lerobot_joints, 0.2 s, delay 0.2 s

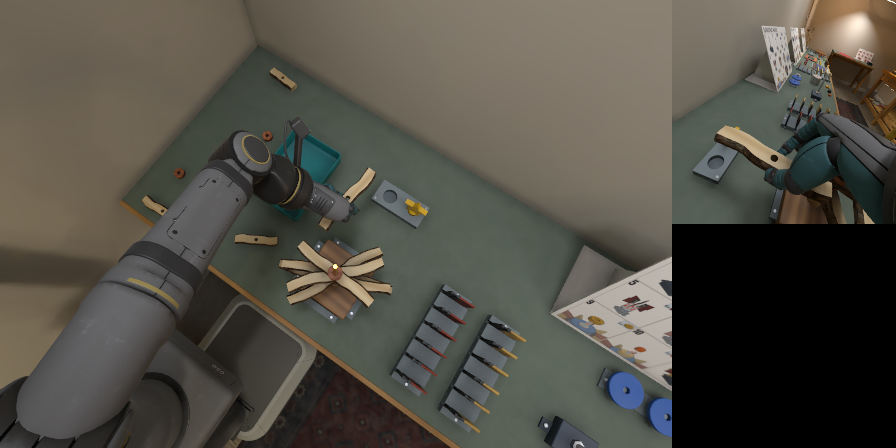R joints 27 34 41 97 107 -67 -29, 564 -59 199, 43 -5 -90, -12 -99 -1, 8, tips 13 24 104, 13 52 105, 5 38 53. Torso joints 572. Base. Camera 417 -138 729, 19 13 -97, 57 -82 0
{"j1.pos": 26.8, "j2.pos": 33.9, "j3.pos": 41.0, "j4.pos": 96.8, "j5.pos": 107.2, "j6.pos": -67.4, "j7.pos": -28.9, "grip.pos": 10, "thumb_x.pos": 12.8, "thumb_y.pos": 24.4, "thumb_z.pos": 104.2, "index_x.pos": 13.0, "index_y.pos": 52.5, "index_z.pos": 105.3, "middle_x.pos": 5.4, "middle_y.pos": 38.1, "middle_z.pos": 52.5, "t1.pos": 572.4, "forward.pos": 0.0, "left.pos": 0.0, "turn_left.pos": 0.0}

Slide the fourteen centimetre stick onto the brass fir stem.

{"j1.pos": 37.5, "j2.pos": 12.9, "j3.pos": 45.7, "j4.pos": 101.0, "j5.pos": 124.9, "j6.pos": -71.9, "j7.pos": -41.8, "grip.pos": 0, "thumb_x.pos": 14.1, "thumb_y.pos": 39.8, "thumb_z.pos": 99.3, "index_x.pos": 15.4, "index_y.pos": 37.9, "index_z.pos": 100.2, "middle_x.pos": 5.4, "middle_y.pos": 37.8, "middle_z.pos": 52.8, "t1.pos": 572.4, "forward.pos": 0.0, "left.pos": 0.0, "turn_left.pos": 0.0}
